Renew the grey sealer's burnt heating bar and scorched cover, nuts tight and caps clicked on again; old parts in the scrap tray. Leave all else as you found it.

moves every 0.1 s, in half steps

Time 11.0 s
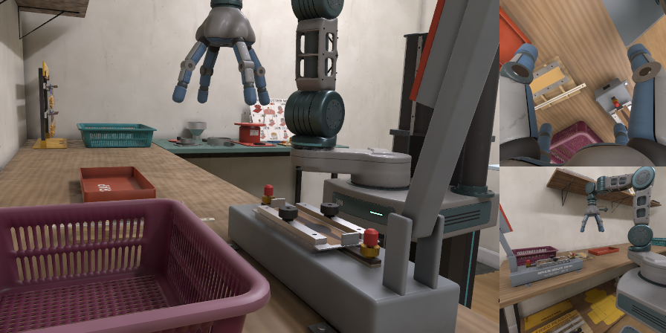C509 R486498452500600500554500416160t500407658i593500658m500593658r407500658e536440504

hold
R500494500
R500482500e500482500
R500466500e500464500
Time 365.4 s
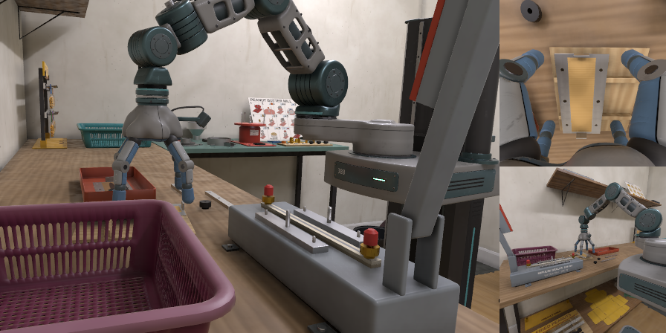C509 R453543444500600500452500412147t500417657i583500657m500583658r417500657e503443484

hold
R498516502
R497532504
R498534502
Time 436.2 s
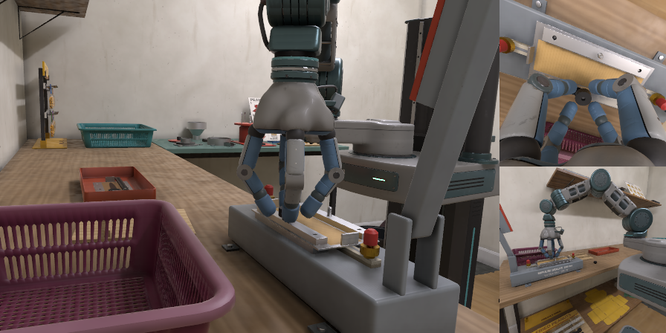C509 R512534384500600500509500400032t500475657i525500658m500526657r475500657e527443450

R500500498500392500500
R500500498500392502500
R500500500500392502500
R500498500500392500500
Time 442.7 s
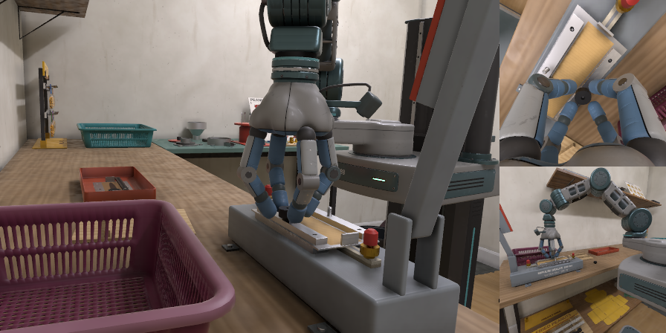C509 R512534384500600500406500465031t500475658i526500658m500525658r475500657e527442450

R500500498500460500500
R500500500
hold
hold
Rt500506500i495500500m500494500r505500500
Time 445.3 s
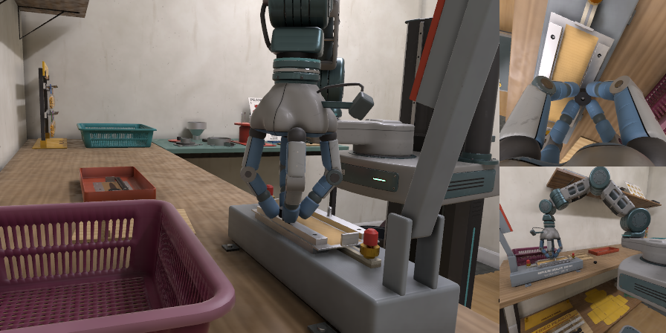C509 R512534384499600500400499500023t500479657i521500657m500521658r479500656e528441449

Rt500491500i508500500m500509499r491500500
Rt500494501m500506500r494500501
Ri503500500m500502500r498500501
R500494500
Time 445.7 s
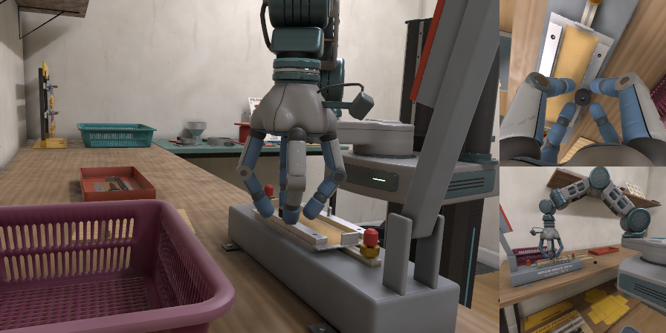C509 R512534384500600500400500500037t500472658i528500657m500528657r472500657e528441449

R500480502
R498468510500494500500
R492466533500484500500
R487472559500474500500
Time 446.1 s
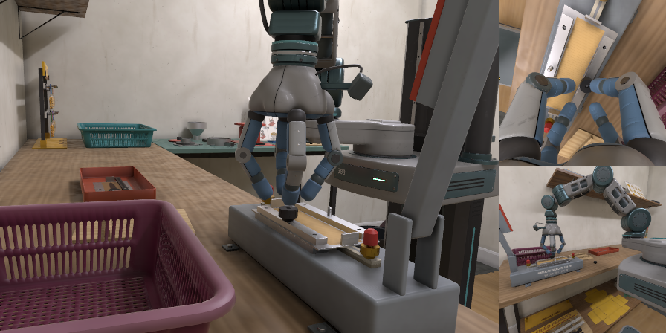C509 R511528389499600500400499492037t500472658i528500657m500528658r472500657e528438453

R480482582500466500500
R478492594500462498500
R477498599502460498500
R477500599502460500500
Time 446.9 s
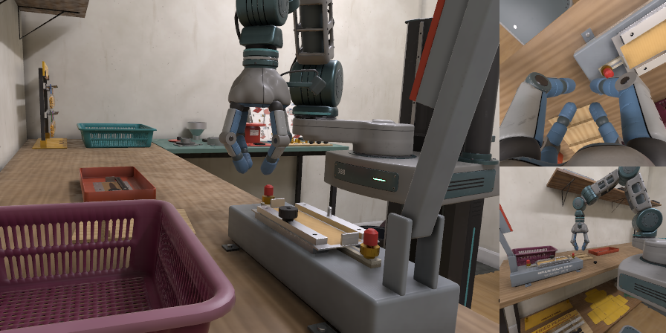C509 R501526431500600499421499439037t500472658i528500657m500528658r472500657e529427486

R475502599502460500500
R478510595502460500500
R479530590502460500500
R481550576502462500500e498508530
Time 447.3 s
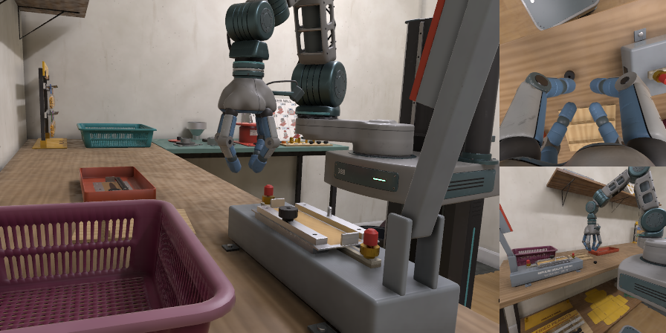C509 R497531451500600500443500418037t500472658i528500657m500528658r472500657e531425500

R488570553502464500500
R494574529500466500500
R496560511500474500500
R499538504500484500500
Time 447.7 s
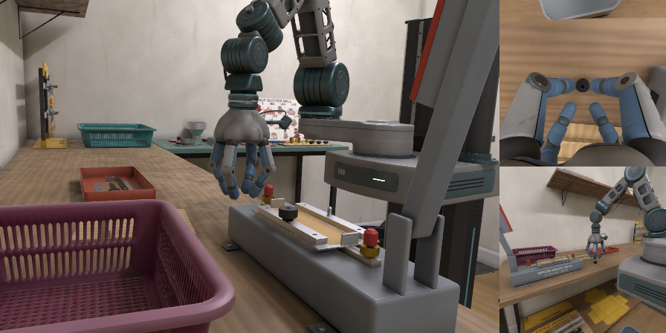C509 R495545457500600500462500407037t500472658i528500657m500528658r472500657e527429498

R502518500
hold
hold
hold
R498514500
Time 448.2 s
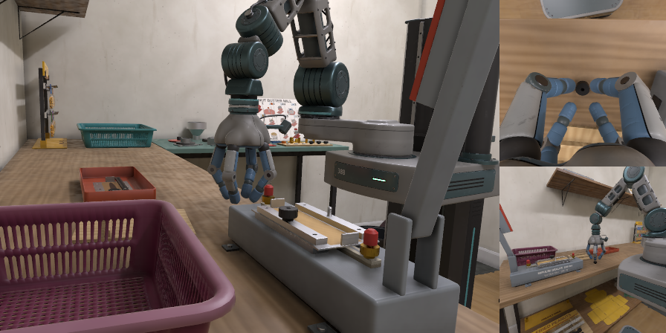C509 R495546457500600500464500407037t500472658i528500657m500528658r472500657e526429497

R498526500
R500528500
R502520500
R500518500
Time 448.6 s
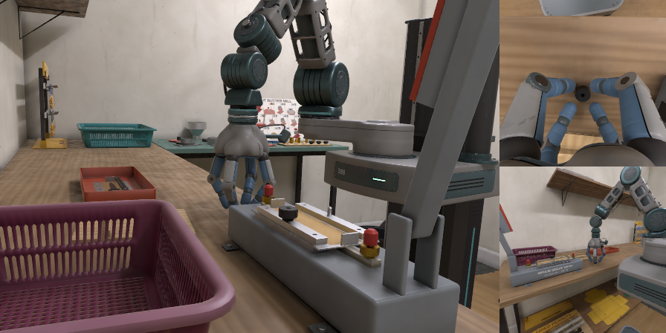C509 R495551457500600500464500407037t500472658i528500657m500528658r472500657e524431494

R498516500
R500510500
hold
hold
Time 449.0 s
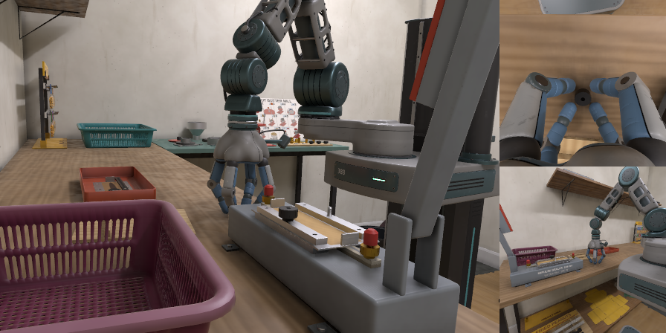C509 R495554457500600500464500407037t500472658i528500657m500528658r472500657e523432493

hold
Rt500506500i496500500m500495500r505500500
hold
Rt500506500m500495500r505500500
Rt500506500i496500501m500495500r505500500
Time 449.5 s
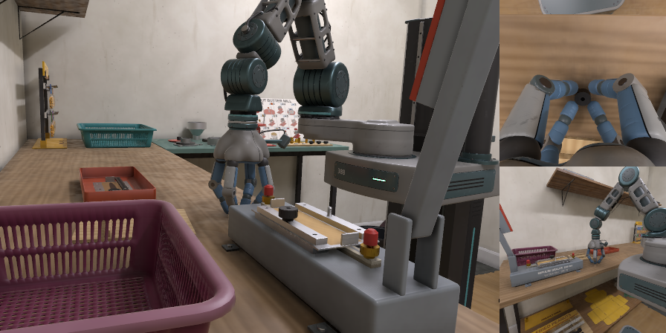C509 R495554457500600500464500407027t500478658i525500657m500524658r477500658e523432493

Rt500506500i496500501m500495500r505500500
Rt500506500i495500500m500495500r505500500
Rt500500499i494500500m500500499r501500500
Ri494500499m500500499
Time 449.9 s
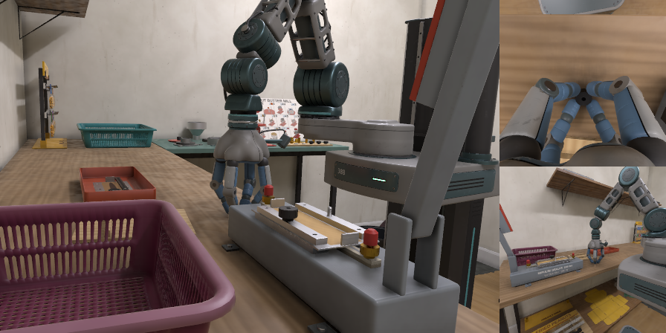C509 R495554457500600500464500407021t500482659i521500658m500522658r480500658e523432493

Rt500506497i495500497m500493497r506500497
Rt500511496i491500495m500486495r513500494
Rt500512496i488500494m500484494r516500493
Ri488500494m500485493r515500493
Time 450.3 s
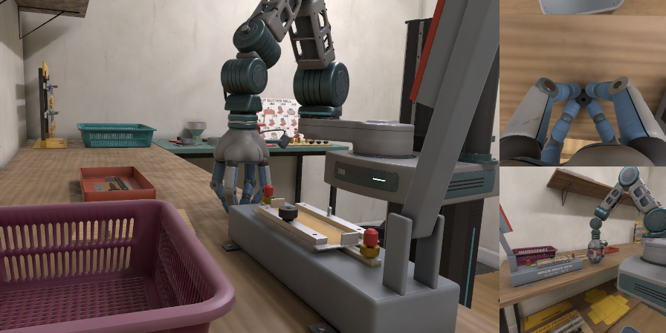C509 R495554457500600500464500407018t500483658i519500657m500520658r481500658e523432493

Rm500485493
Ri488500494m500484493r515500493
R500498500
R500488500500496500500t500511495i487500493m499484492r516500492
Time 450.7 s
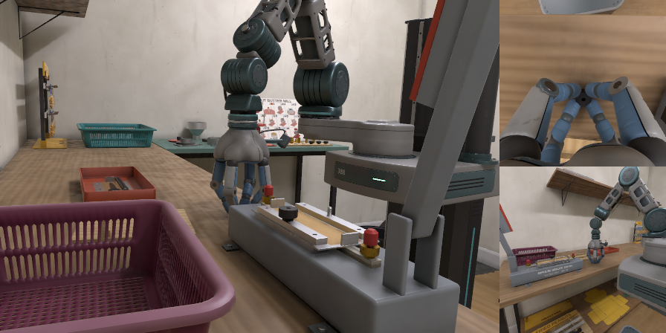C509 R495553457500600500464500407018t500483658i519500657m500520658r481500658e523432493

R500474500500490500500m499483492
R500452500500468500500m499483492
R500432498500442500500i486500493m499483491r517500491
R503414494500418500500t500512494i485500493m499482491r518500491
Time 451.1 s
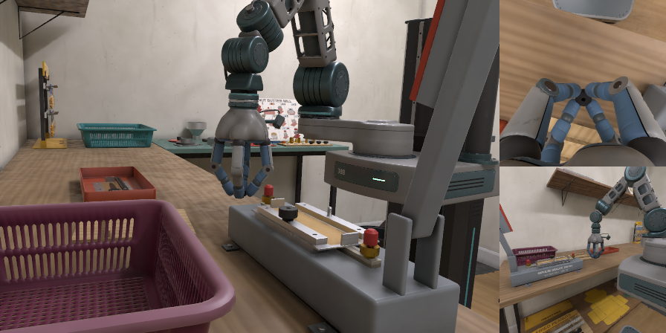C509 R495541456500600499495499400018t500483658i518500657m500520658r481500658e527428498

R507404483502404500500t500513493i484500491m499480489r520500489
R521418455502398500500m499480489
R537442426502398500500m499480490
R544472407502396498500m499480490
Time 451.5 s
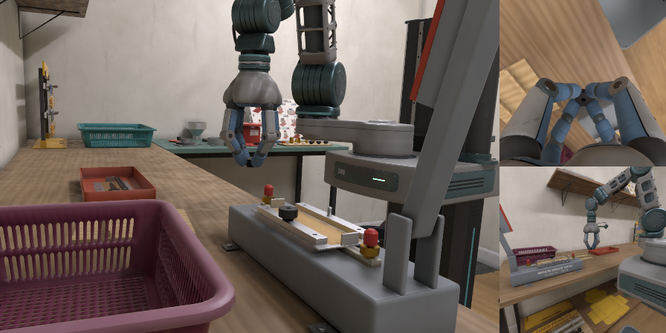C509 R501526445499600500565500424017t500483657i518500657m500520658r481500658e532425501

R548492401500396498500
R548500401500398500500
R550500402500398500500i484500492m499480490e498516435
R550500400500398500500m499480490e501520431
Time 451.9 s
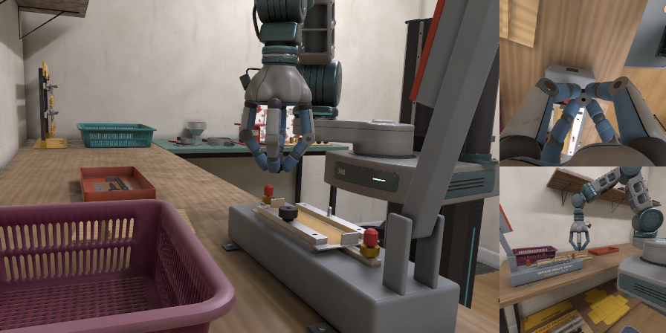C509 R511525423500600501600500491017t500483657i518500657m500520658r481500658e531427486

R550502402498398500500m499480490
R548502399498396500500m499480490
R548500401498398500500m498480490
R546500407498404500500m498480490
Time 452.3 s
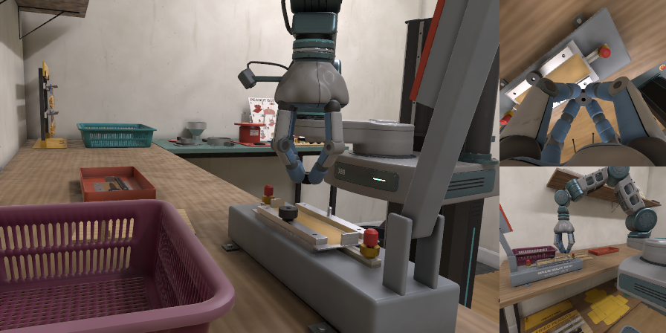C509 R522525402500600500578499563017t500484657i518500657m500520658r481500657e532431469

R543504417500414500500m498480490
R528516440500442502500m498480490
R514526468498470502500m498480490
R504518491m498480490
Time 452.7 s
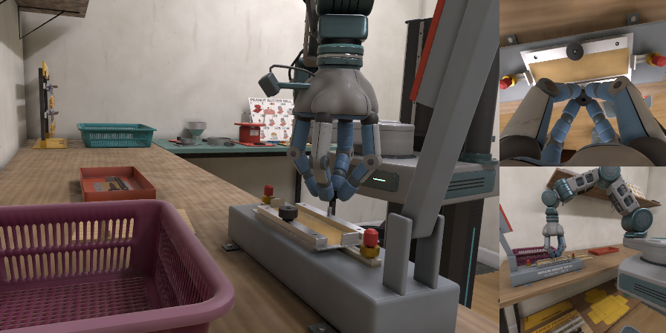C509 R527529391500600501549500587017t500484657i518500657m500520658r481500657e534436457

R500506500498498500500m498480490
R500500500m498480489
Rm498480489
R500500500500498500500m498480489
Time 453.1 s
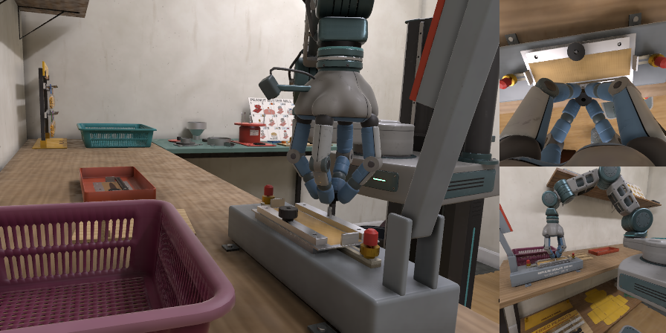C509 R527529391500600500549500587017t500483657i518500657m500520658r481500657e534436457

R500502500500486500500m498480489
R500506498500476500500m498480489
R500508498500482500500t499512494m498480490
R500510500m498480490
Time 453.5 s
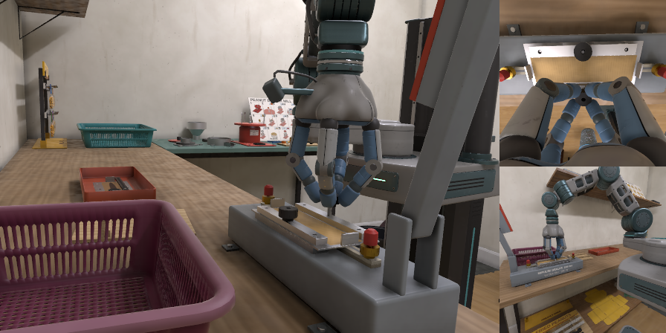C509 R527531390500600500538500593017t500483657i518500657m500520658r481500657e534436456

R500510502m498480490
R498510500m498480489
R500510500m497480489
R500510500m497480489
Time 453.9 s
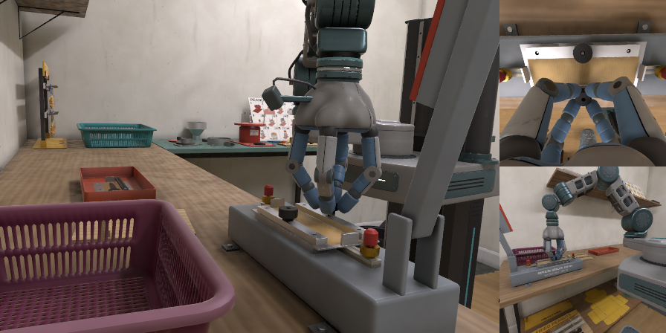C509 R527533390500600500538500592017t500483658i518500657m500520658r482500657e534437455

Rm497480490
Rm497480490
Rt499513494m497480490
Rm497480490
Rm497480490
R500502500500510500500t499513494m497480490
R500502500500528500500t499513494m497480490
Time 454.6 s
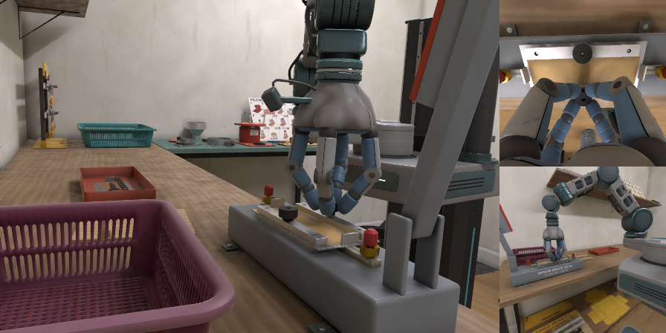C509 R527533390500600500540500591017t500483658i519500657m500520658r482500657e534437455

R500502500500562500500t499513494m497480490e500506502
R500502500500592500500t499513494m497480490
R502502500500606500500t499512494m497480490
R502502500500608498500t499513494m497480490
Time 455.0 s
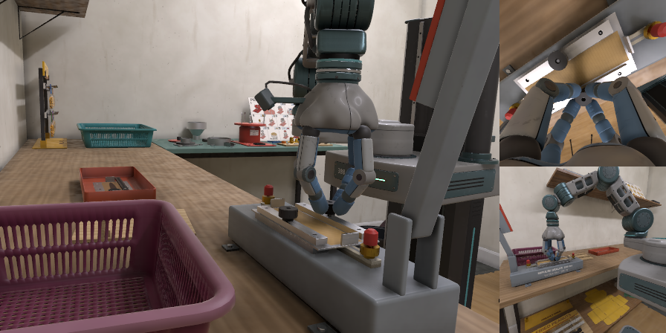C509 R527533391500600500579500561017t500483658i519500657m500520658r482500657e534437456

R502502500500608500500t499513494m497480490
R502502500500610500500t499513494m497480490
R502502498500610500500t499513494m497480490
R502502498500608498500t499513494m497480490e498504498
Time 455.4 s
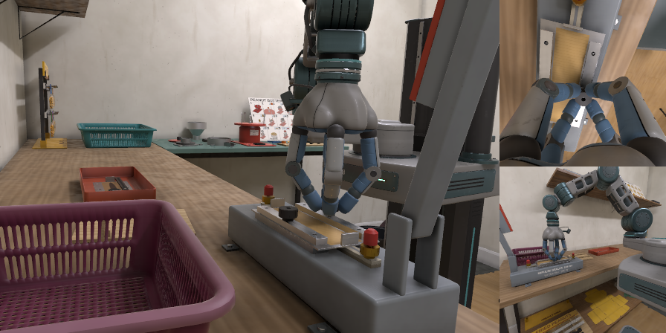C509 R527533391500600500597500475017t500483658i519500657m500520658r482500657e534436455

R502502498500608498500t499513494m497480490r520500489
R502502498500608500500t499513494m497480490
R503502496500610500500t499513494m497480490
R501502496500610500500t499513494m497480490
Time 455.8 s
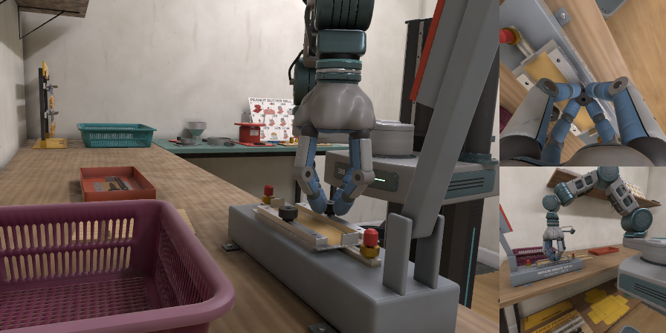C509 R527533391500600500548500412017t500483658i519500657m500520658r482500657e534436455

R501502496500608500500t499513494i484500492m497480490e500506500
R501502496500608500500t499513494m497480490
R501502496498610500500t499513494m497480490
R499504496498610500500t499513494m497480490
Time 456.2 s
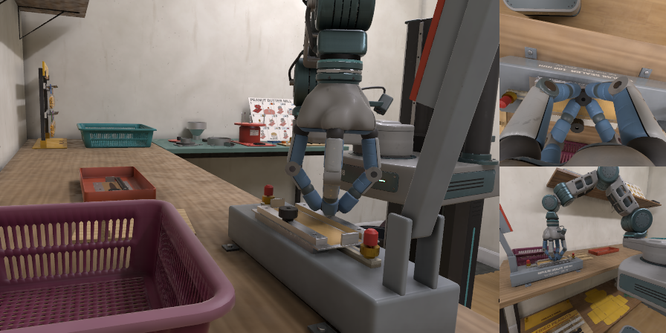C509 R527533391500600500470500405017t500483658i519500657m500520658r482500657e534437455

R499502496498608500500t499513494m497480490
R499502496500608500500t499513494m497480490
R499502496500610500500t499513494m497480490
R499502496498610500500t499513494m497480490
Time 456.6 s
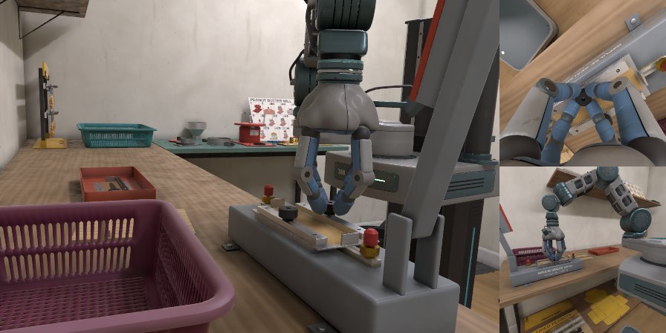C509 R528533391500600501410500456017t500483658i518500657m500520658r482500657e534436454

R498504498498610500500t499513494i485500492m497480490e498504502
R498504498500610500500t499513494m497480490
R496502497500610500500m497480489
R498504498500608502500m497480489
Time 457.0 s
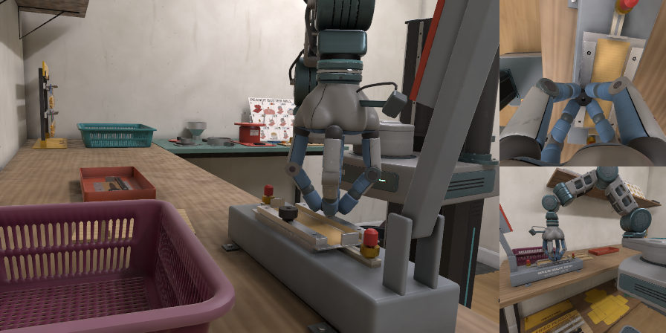C509 R528533391501600501406500535017t500483658i518500657m500520658r482500657e534436454

R498504500500608502500m497480489
R498502500500610500500t499513494m497480490
R498504500500610500500t499513494m497480490
R498504500500602500500t499513494m497480490e498506502
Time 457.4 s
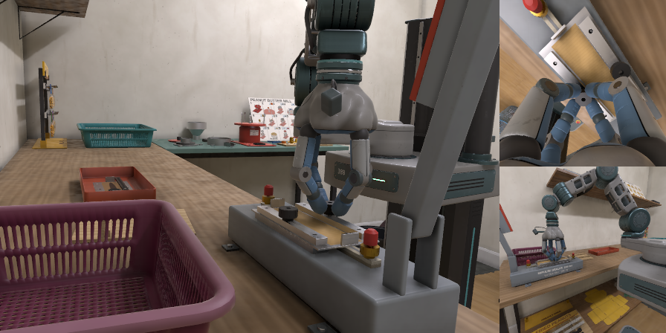C509 R528533390500600500460500592017t500483658i518500657m500520658r482500657e534435454

R498502500500564500500t499513494m497480490
R498502502500524500500m496480489
Rt499513493m496480489
Rt499513494m496480490
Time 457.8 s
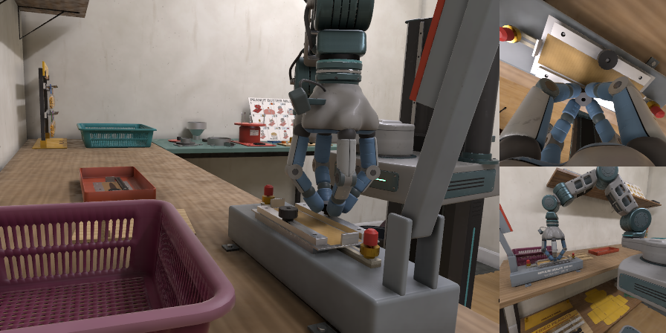C509 R527533390500600500488500599017t500483658i518500657m500520658r482500657e534436454

Rt499510496i489500495m497485493r515500493
R500504502500496500500t500503499i496500499m499495498r505500498
R500504500500490500500t500499500i501500500m500501500r499500500
R500504500500478500500t500497500i503500500m500503500r497500500
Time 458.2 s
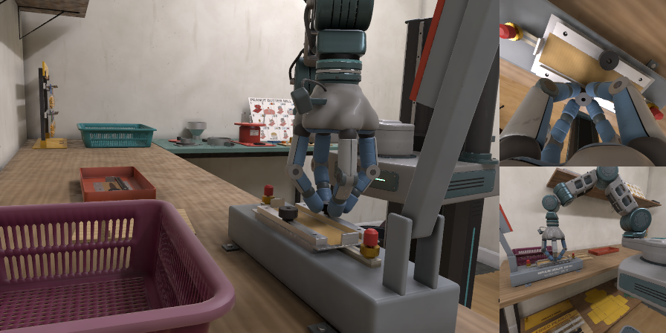C509 R527534390500600500483500599020t500482658i520500658m500521658r480500658e534436455

R500504502500464500500t500495500i505500500m500505500r495500500
R500502502500434502500t500491499i508500499m500507499r493500499
R500498500500406502500t500494499i504500500m500503500r496500500
R500498498500394500500
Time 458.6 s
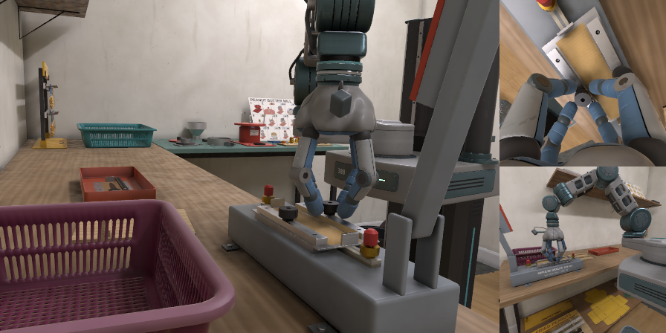C509 R527534391500600500434500575033t500474657i526500657m500527658r474500657e534436455

R500500500500392500500m500499500
R500500502500392500500
R500500500500392500500t500501500
R498500500500392500500
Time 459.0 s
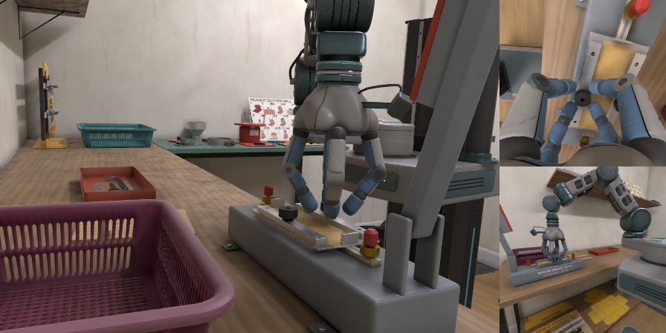C509 R527534391500600500400500504032t500474657i526500657m500526658r474500658e534435455

R500500500500392500500
R500498500500392500500e499506506
R500500500500392500500
R500500502500392500500
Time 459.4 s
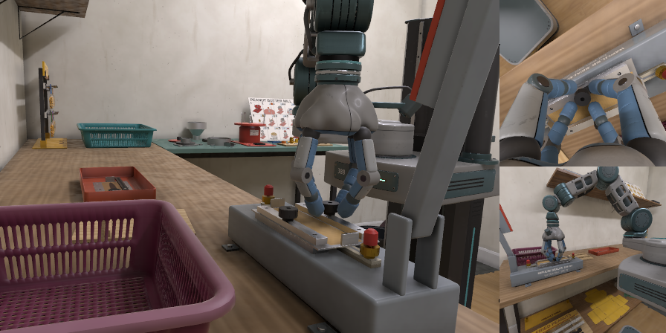C509 R527534391500600500428500431032t500475657i526500657m500526658r474500658e534436455

R500500500500390500500
R500500500500390500500
R500500500500392500500
R500500500500392502500
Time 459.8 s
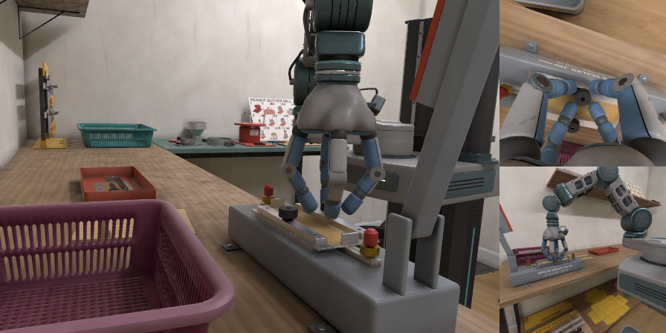C509 R527534391501600500491500400032t500475657i526500657m500526658r474500658e534436455

R500500500500392502500
R502500500500392500500e500506502
R500500500502392500500
R500500502500392500500
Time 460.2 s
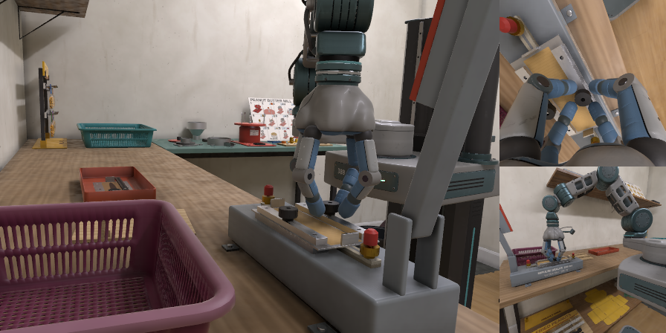C509 R527534391500600500574500432032t500475657i526500657m500526658r474500658e534437455

R500500500500392500500
R500500500500392500500
R500500500500392500500
R500500500500392500500
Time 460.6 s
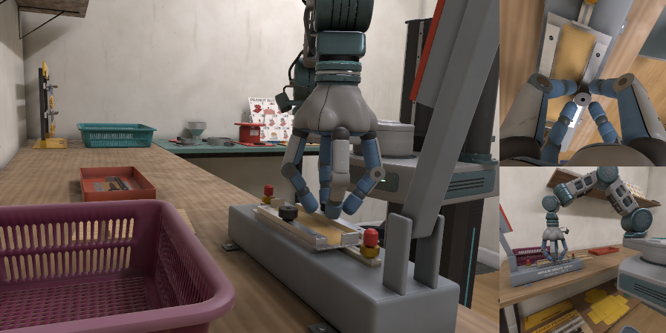C509 R527534391500600500600500496032t500475657i526500657m500526658r474500658e534437455

R500500500500392500500e501504506
R500500500498392500500
R500500502498392500500
R500500502500392502500
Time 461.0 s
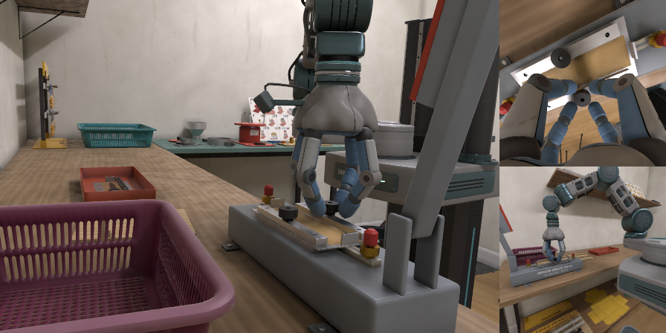C509 R527534391501600500572500570032t500475657i526500657m500526658r474500658e534437456

R500500500500400502500
R500498498500436500500
R500500500
hold
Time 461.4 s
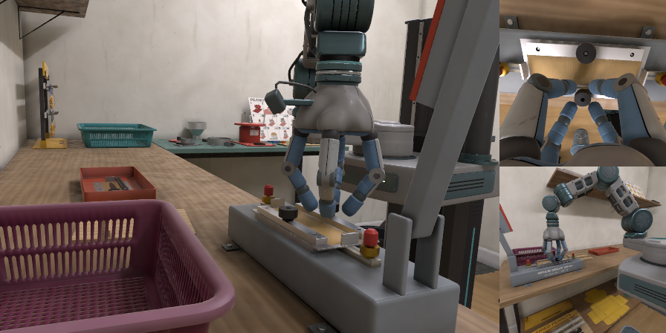C509 R527534391500600500531500595032t500475657i526500657m500526658r474500658e534437455

hold
Rt500504500i495500500m500495500r506500500
R500498500500502500500
R500498500500504500500t500504500i495500500m500495500r506500500
R500500500500508500500t500505500i495500500m500495500r506500500
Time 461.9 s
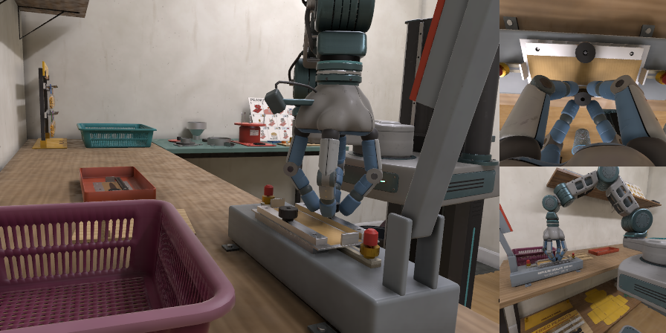C509 R527534391500600500532500595025t500478657i522500657m500522658r479500658e534437455

R500500500500516500500i495500500m500495500r506500500
R500500502500530500500t500499500i500500499m500494500r501500499
R500502502500560500500t500504498i493500497m500493497r508500496
R498502500500592500500t500509495i486500493m500487493r515500492e498506500
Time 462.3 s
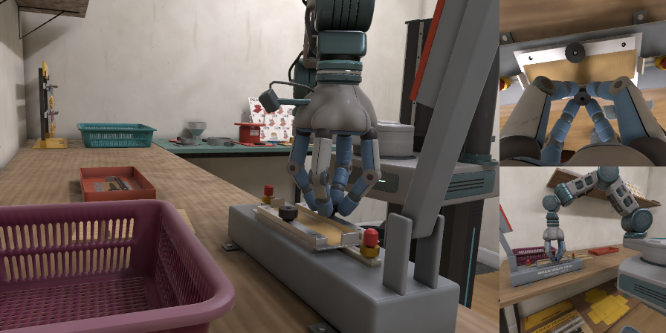C509 R527534391500600500555500583020t500479658i520500657m500518658r481500658e534437455

R498502500500606500500t500513493i482500490m500483489r520500489
R498500500500610500500t500512494i483500491m500483490
R498500500500610500500
R500498500500610500500
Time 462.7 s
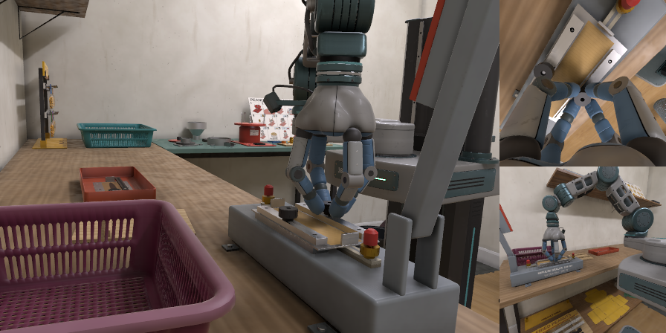C509 R527534391500600500598500518017t500481657i518500657m500518657r482500657e534437455

R500498500500610500500
R498500500500608500500
R500500502500608500500e500506502
R500500502500610500500
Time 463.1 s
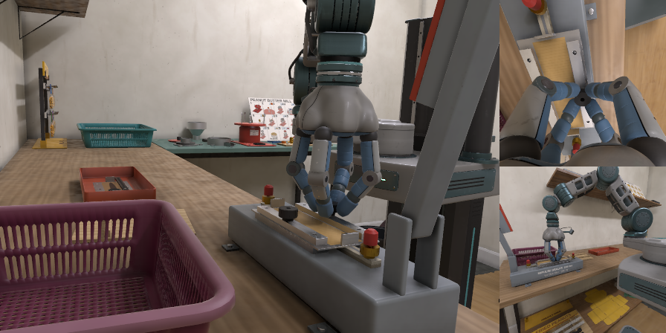C509 R527534391500600500581500441017t500481657i518500657m500518657r482500657e534437455

R500498502500610500500
R500500502500610500500
R500500502500608498500
R500500502500608498500
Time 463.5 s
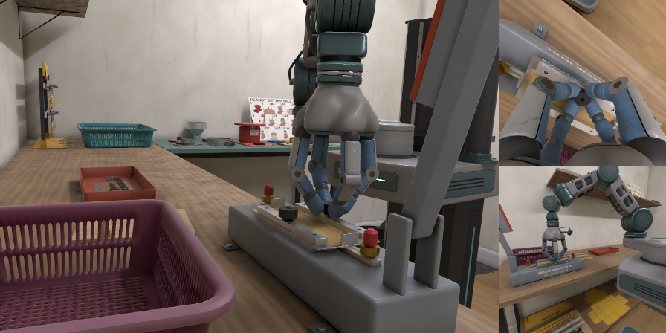C509 R527534391500600500521500402017t500481657i518500657m500518657r482500657e534437455

R500500502500610500500
R500500502500610500500
R500500502500608498500
R500500502500608498500e497504504
